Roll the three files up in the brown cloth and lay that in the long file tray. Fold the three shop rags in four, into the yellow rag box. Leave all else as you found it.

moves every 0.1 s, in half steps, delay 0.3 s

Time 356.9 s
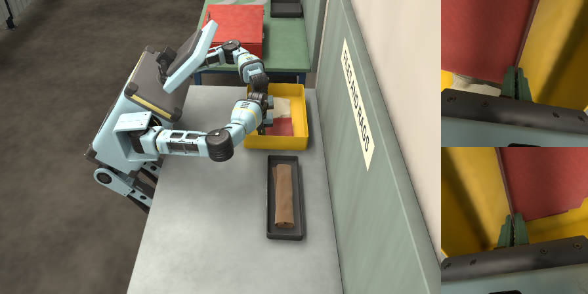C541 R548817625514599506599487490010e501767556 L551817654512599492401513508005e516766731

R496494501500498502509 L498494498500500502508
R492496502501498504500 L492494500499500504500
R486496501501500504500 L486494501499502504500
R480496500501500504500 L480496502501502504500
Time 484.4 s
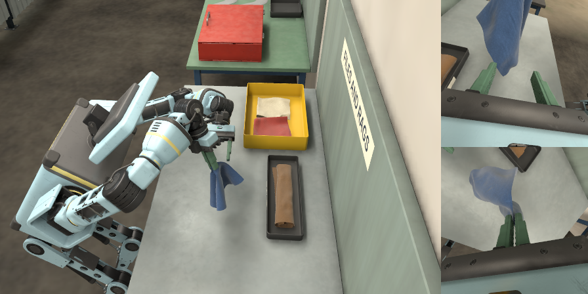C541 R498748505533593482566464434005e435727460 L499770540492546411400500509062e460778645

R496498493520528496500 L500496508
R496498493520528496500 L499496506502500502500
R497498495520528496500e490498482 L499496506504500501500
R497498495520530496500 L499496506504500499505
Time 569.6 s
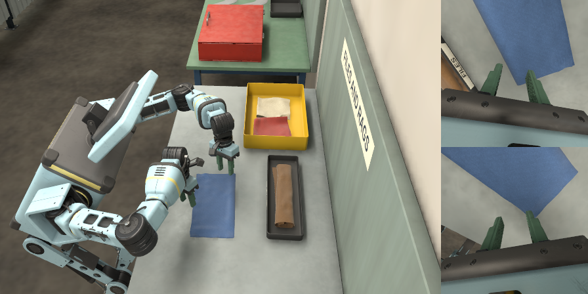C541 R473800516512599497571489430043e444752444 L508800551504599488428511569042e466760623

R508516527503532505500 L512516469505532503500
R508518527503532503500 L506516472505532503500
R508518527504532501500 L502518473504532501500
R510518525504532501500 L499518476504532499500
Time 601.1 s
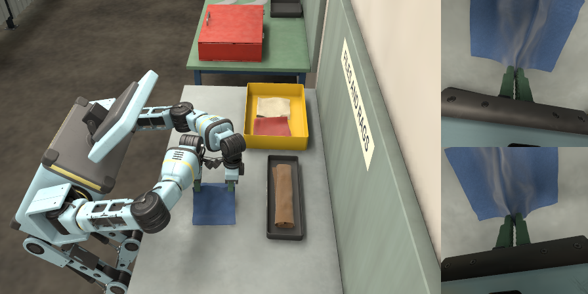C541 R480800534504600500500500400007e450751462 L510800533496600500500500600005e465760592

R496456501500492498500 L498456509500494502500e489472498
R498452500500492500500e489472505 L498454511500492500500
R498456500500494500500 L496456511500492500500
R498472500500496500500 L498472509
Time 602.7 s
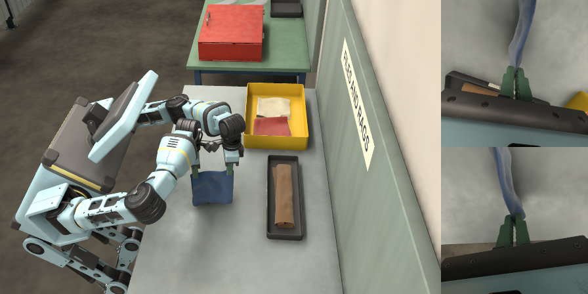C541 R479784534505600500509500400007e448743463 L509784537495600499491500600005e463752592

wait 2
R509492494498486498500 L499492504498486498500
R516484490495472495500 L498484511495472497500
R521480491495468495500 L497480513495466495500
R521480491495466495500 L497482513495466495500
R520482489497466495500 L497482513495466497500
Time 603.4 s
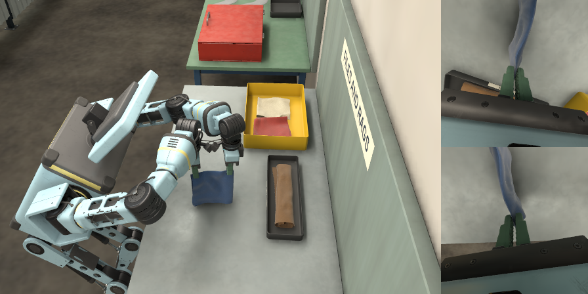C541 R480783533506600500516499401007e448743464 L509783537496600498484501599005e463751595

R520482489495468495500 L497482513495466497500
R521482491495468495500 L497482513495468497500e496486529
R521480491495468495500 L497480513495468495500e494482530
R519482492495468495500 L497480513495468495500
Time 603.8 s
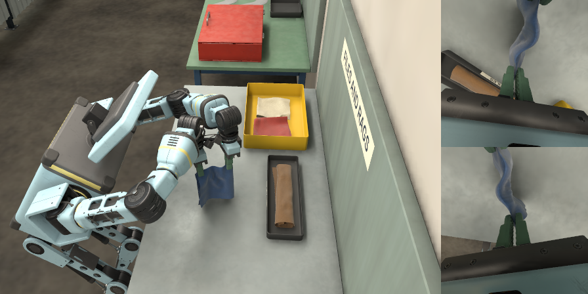C541 R485779531510599499540495408007e448743464 L509779540500600494459506591005e464749603

R519482492495468495500 L497482513495466497500
R521482491497468495500 L497482513495466497500
R521480491497468495500 L497482513495468495500
R521482491495468495500e496492499 L497482513495468495500
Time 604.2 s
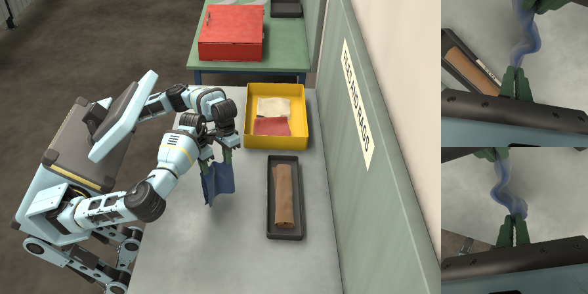C541 R489775529515599498561489421006e447742464 L508775543506599490438511578005e463746609

R519482492495468495500e496492499 L497482513495466497500
R519482492495468495500e498496500 L497482513495466497500
R520482489495468495500e498496498 L499482515495468497500
R521480491495468495500 L499480515495468497500
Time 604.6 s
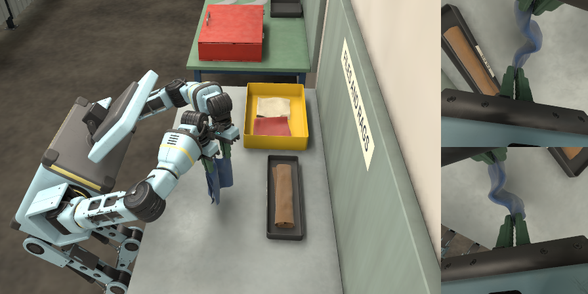C541 R494771527519598499578484439006e447741464 L507771546512599489421517559005e461744614

R521480491497468495500 L497482513495468495500
R521482491497466495500 L497482515495466495500
R519482492495466495500 L497482515497466497500e485480516
R519482492495468495500 L497482515497466497500
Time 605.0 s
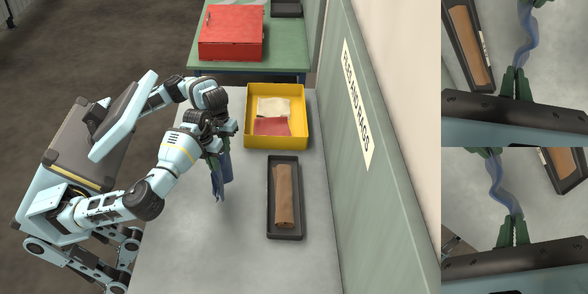C541 R498767525523597500589479460006e447741464 L507767549518598488409521537005e460741618

R517482494495470497500 L497482513495470495500
R511490495498482498500 L498488509497482497500
R504498499
hold
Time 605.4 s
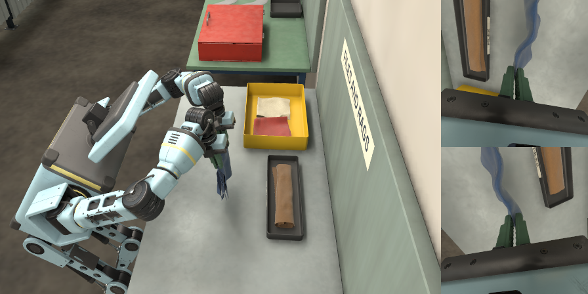C541 R502763523526597504596475485006e447740464 L506763552524597491404525512005e457738621

hold
hold
hold
B501502500
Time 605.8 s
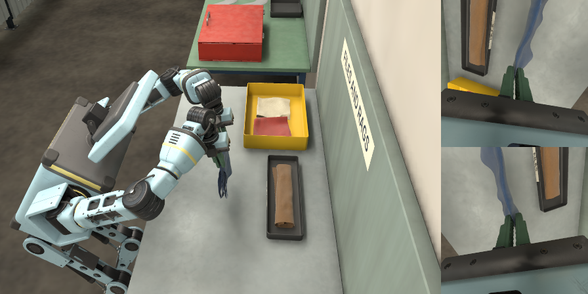C541 R503762523526596504596474490006e447741464 L506762553525596491404526507005e457737621

B502505500
B503509500
B503511500
B504513500
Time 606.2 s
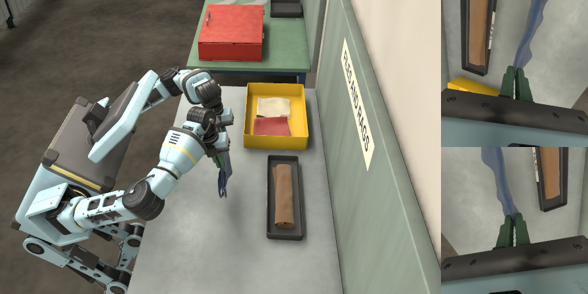C541 R503762523526596504596474490006e447741465 L506762553525596491404526507005e458737622

B505516500
B506518500
B507521500
B508523500
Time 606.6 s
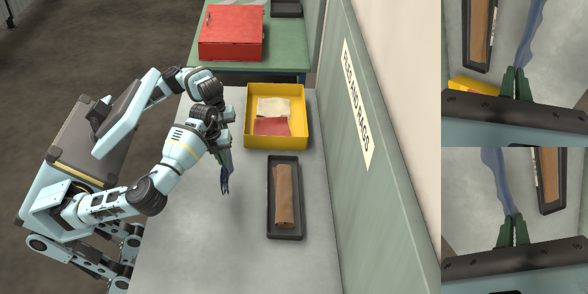C541 R505762528526596504596474490006e449741471 L508762558525596491404526507005e460737628

B508525500
B508527500
B509529500
B510531500
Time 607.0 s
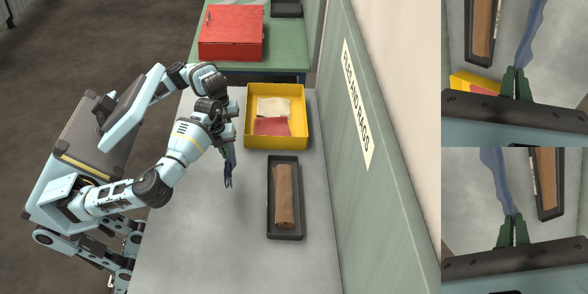C541 R510762537526596504596474490006e454741480 L512762568525596491404526507005e464737637

B511532501
B511533501
B511535500
B511536500
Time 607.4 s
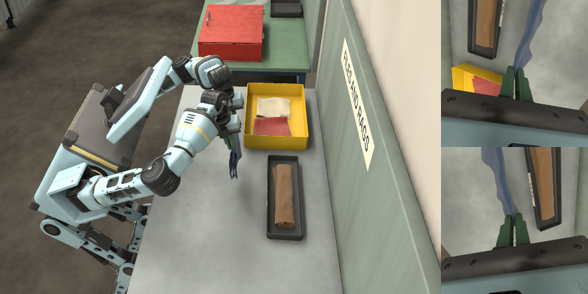C541 R515762550526596504596474490006e459741494 L517762580525596491404526507005e469737650

B512537500
B513538500
B513539500
B512538500
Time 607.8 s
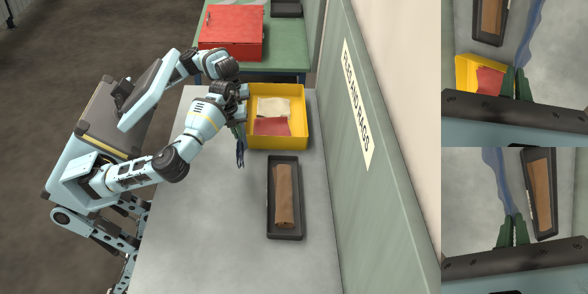C541 R521762566526596504596474490006e466741509 L524762596525596491404526507005e476737666

B512539500
B513539500
B513539501
B513539501
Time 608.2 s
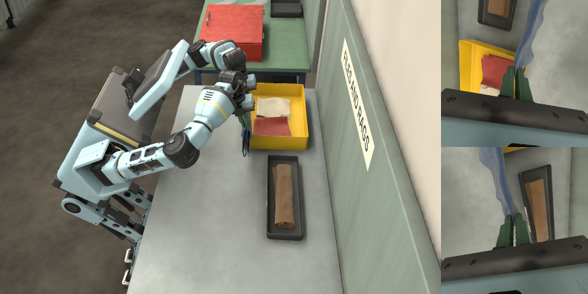C541 R528762582526596504596474490006e473741526 L531762612525596491404526507005e483737682

B512538500
B512538500
B512537500
B512536500
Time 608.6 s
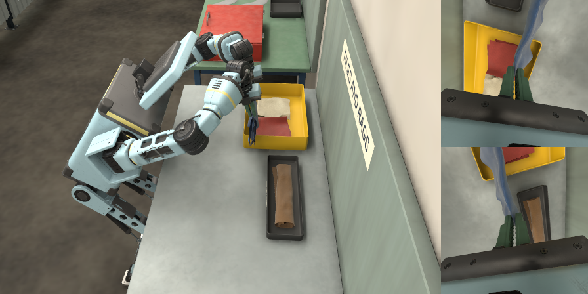C541 R536762599526596504596474490006e480741542 L538762630525596491404526507005e490737699

B511535500
L500500500 B511533500
B510532500
B510531500
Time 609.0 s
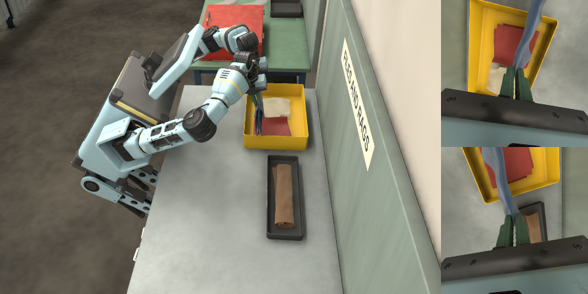C541 R542762615526596504596474490006e486741558 L545762645525596491404526507005e496737715

B509529500
B508526500
B508524500
B508522500
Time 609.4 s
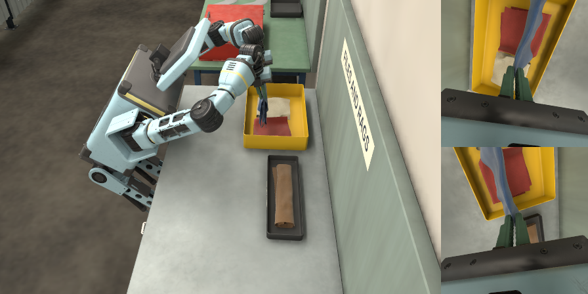C541 R548762629526596504596474490006e492741571 L550762659525596491404526507005e502737728

B507520501
B506518501
B505516500
B504513500
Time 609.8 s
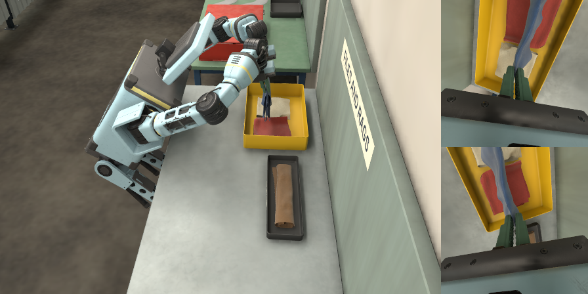C541 R552762639526596504596474490006e496741581 L555762669525596491404526507005e506737738

B503510500
B502507500
B501505500
hold
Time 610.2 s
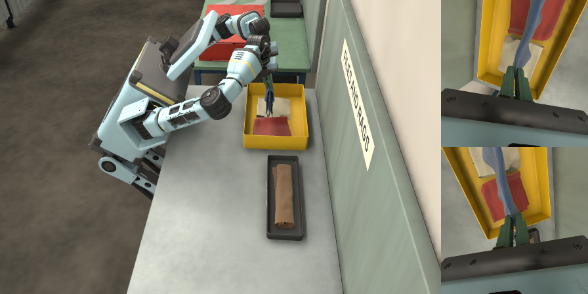C541 R555762645526596504596474490006e499741587 L557762676525596491404526506005e508737744

hold
hold
hold
hold
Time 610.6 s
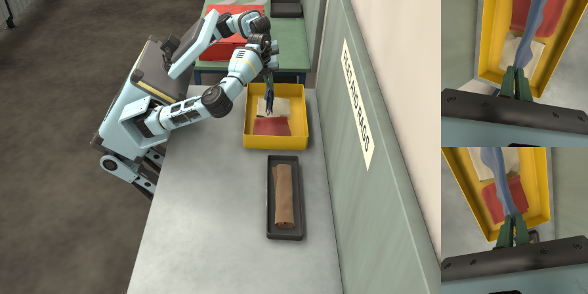C541 R555762647526596504596474490006e499741588 L558762677525596491404526506005e509737745

hold
hold
R519510514499500494500 L519510514499500494500
R539518528500500490500 L539520528500500490500
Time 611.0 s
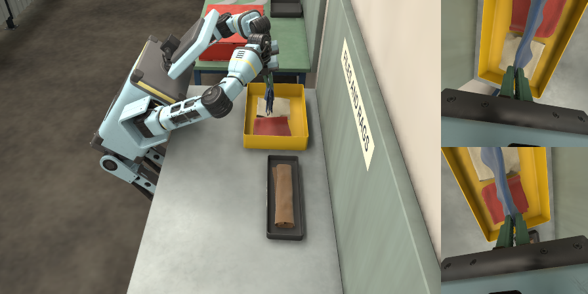C541 R555762647526596504596474490006e499741588 L558762677525596491404526506005e509737745

R545524537499500488500 L547524537499498488500
R545522535499502486500 L545522535499498486500
R544522533499500486500 L544522533499500486500
R545522535499500486500 L544522533499500488500
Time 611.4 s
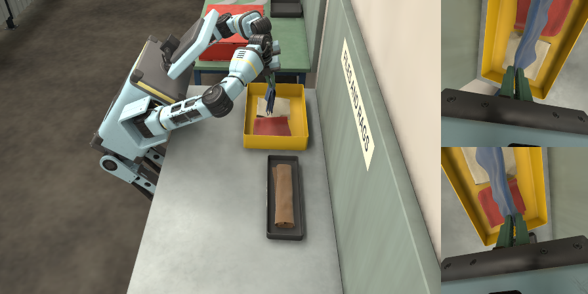C541 R561765651531595504595470490006e501742593 L563765681530595491405531506005e509740749

R547522535499500486500 L547522535499498488500
R545520535499500486500 L547524535499498486500e498516527
R544520533499502486500 L544522533499500486500e497514525
R544522533499502486500 L543520536499500488500e499516523
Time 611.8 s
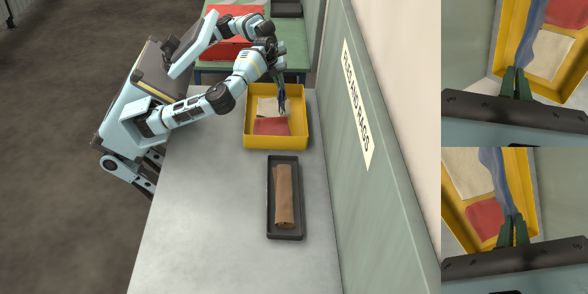C541 R571770658540591503591460490006e503745601 L573769688539591490408540505005e510745755

R544522533499500488500 L542522534499500488500
R540518532499500488500 L542520532499498488500
R525512519500500492500 L525512519498498492500
R508504507501500496490
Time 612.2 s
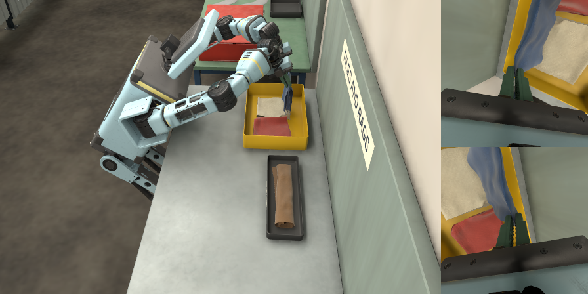C541 R581775666549587501587451489006e505748611 L584774696548587490413549504005e510748760

R500498498 L500498498
hold
hold
hold
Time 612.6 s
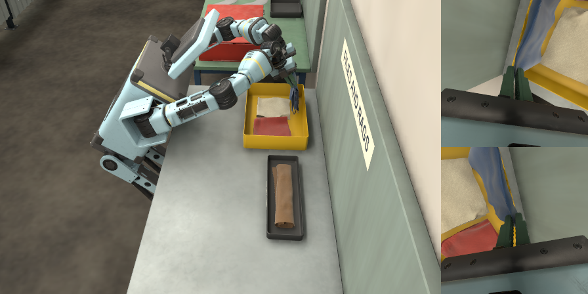C541 R585777669553584501584447489005e505750614 L588777699552585489415553503005e510750761

hold
hold
hold
hold
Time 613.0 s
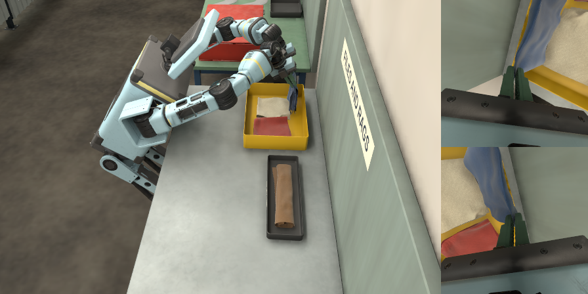C541 R585777669553585501584447489005e505750614 L588777699552585489415553503005e510750761

hold
hold
hold
hold
